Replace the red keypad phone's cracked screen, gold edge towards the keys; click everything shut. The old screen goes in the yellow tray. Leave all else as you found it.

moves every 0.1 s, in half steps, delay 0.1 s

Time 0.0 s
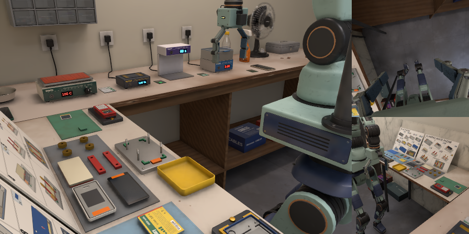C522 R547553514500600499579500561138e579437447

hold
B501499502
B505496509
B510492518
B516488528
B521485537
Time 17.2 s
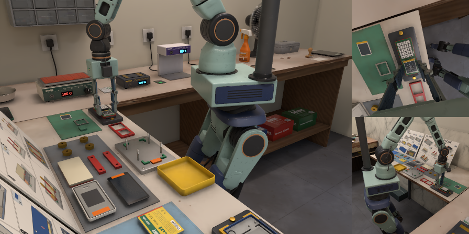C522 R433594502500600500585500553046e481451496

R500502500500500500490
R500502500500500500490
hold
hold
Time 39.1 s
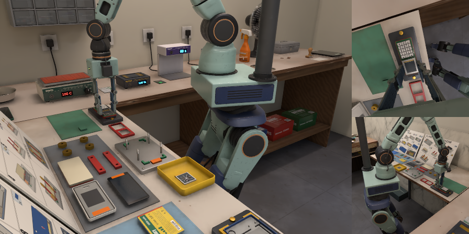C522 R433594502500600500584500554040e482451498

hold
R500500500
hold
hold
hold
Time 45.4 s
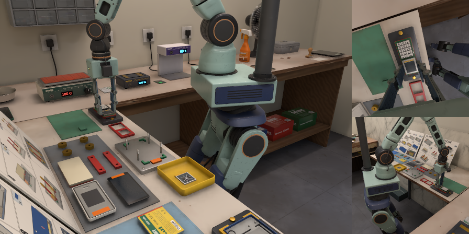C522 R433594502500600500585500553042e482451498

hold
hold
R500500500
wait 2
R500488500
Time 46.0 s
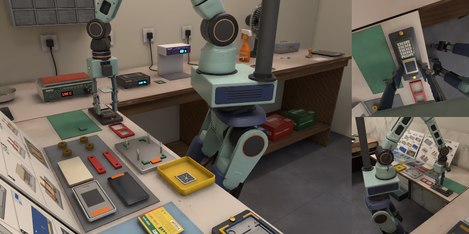C522 R433593502500600500585500553050e482450498

R504478497
R513476482
R524480459
R540488434
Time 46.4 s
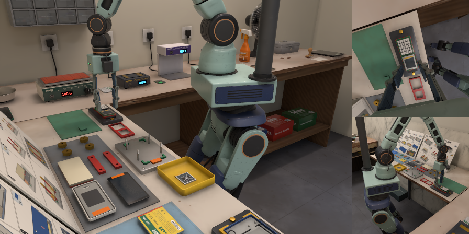C522 R436589498500600500585500553050e487447496

R549494419500500498510
R556504411
R554512414
R542526434
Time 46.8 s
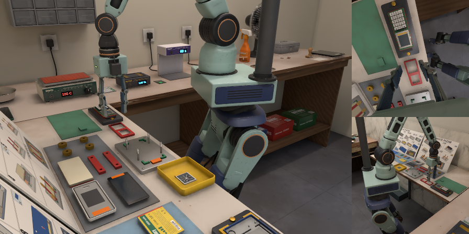C522 R447589480500600500585500553060e494445488

R524534459
R513532480498498500500
R503518493
R500508500
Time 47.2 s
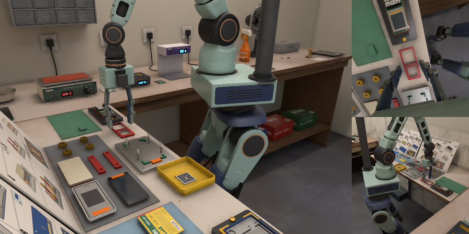C522 R450595474500600500585500553061e492448484

hold
hold
hold
hold
R500506500
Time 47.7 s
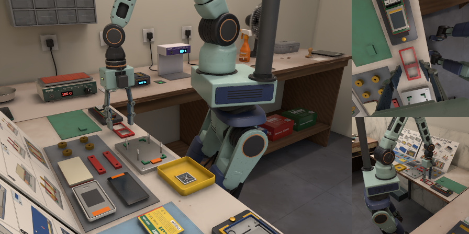C522 R450596474500600500585500553061e491448484

R502512498
R502516498
R502516500
R500510500
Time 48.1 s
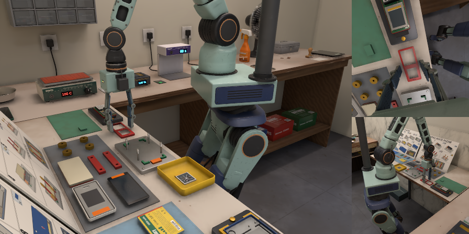C522 R451598474500600500585500553061e489449483

R498504500
hold
R500502500
R500500500500500500476
hold
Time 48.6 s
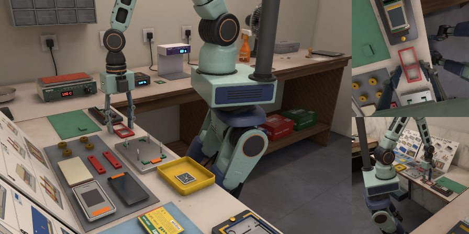C522 R450599474500600500585500553060e488450483

R500500500
hold
hold
hold
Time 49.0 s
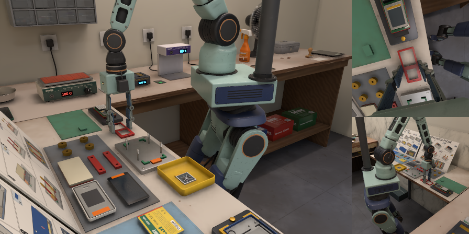C522 R450599474500600500585500553049e488450483

hold
hold
R500490500
R498476502
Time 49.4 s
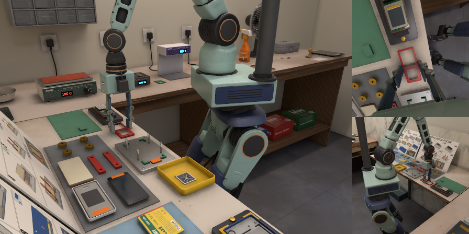C522 R450599474500600500585500553049e489450483

R491458516
R481448534
R465458559
R451476579
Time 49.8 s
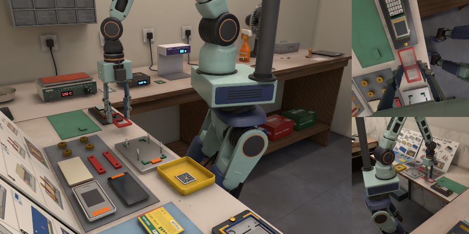C522 R446589481499600500584501554049e494445489

R444490589
R444498591502500500500
R448504586
R452508577
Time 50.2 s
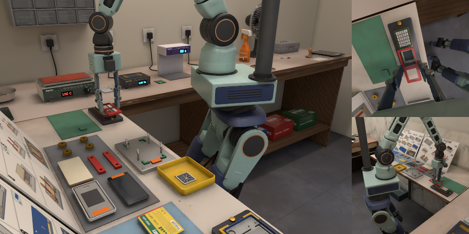C522 R434588500500600499584500554049e487448497

R467514554
R483516529
R492516512
R498514502
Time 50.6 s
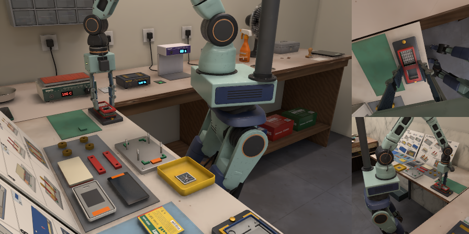C522 R429591508500600500584500553049e482450500

hold
hold
hold
R500500500
hold
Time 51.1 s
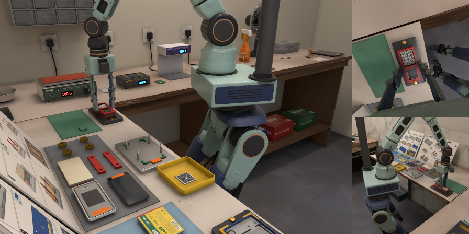C522 R429592508500600500584500554049e481451500

hold
R500502500
R500506500
R500508500
R500508500
R500510500
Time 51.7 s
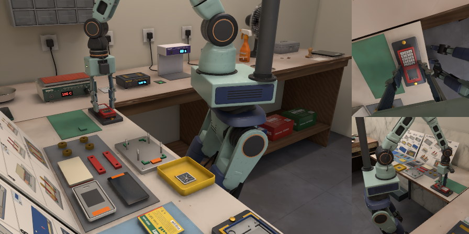C522 R429593508500600500584500554049e480452501

R500514500
R500518500
R500522500
hold
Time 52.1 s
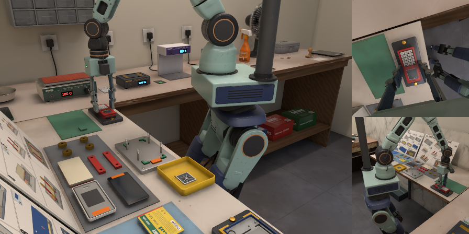C522 R429594508500600500584500554049e480452500

hold
R500514500
R500508500
R500502500
R500498500
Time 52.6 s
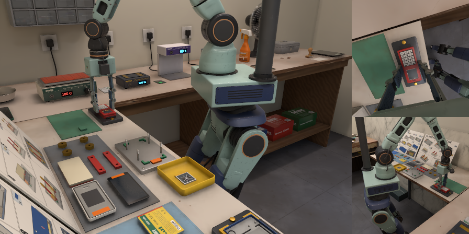C522 R429594508500600500584500554049e480452500

R500496500
hold
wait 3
R500496500500500500510
hold
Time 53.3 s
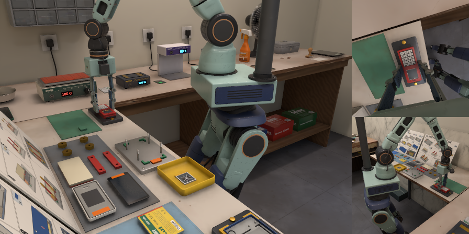C522 R429594508500600500584500554049e480452501

hold
hold
hold
hold
R502486500
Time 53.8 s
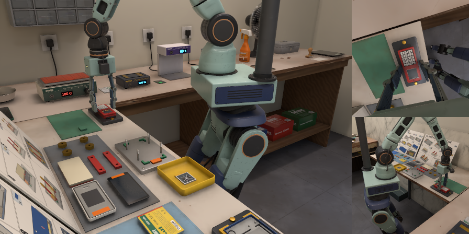C522 R429593508500600500584500554059e480452500

R504468501
R512442500
R522424500500500498540
R533418501500500498540
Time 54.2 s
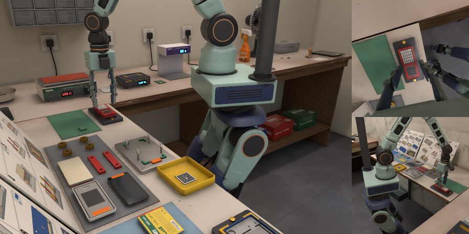C522 R431586508500600500584501554059e486448501

R538424500500500500540
R535442500500500500540
R524464500502500498533
R510484500
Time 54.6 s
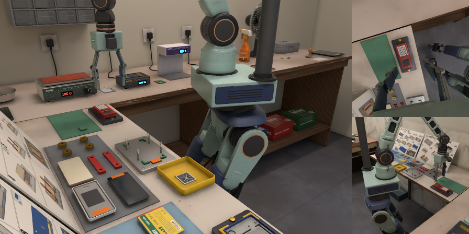C522 R439569508499600500584501554098e504439502

R504496499500500498500
hold
hold
hold
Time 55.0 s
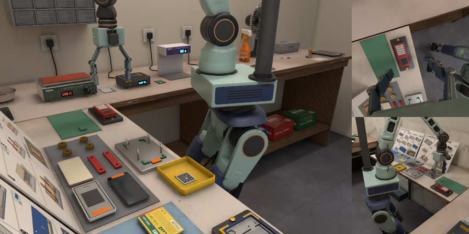C522 R439568508500600500584500554110e504439502

hold
hold
hold
hold
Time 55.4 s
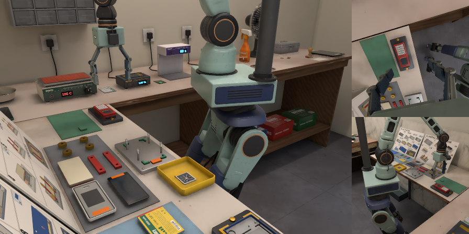C522 R439568508500600500584500554111e504439502

hold
hold
hold
hold
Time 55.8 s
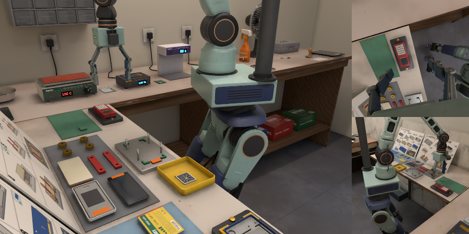C522 R439568508500600500584500554111e504439502

done
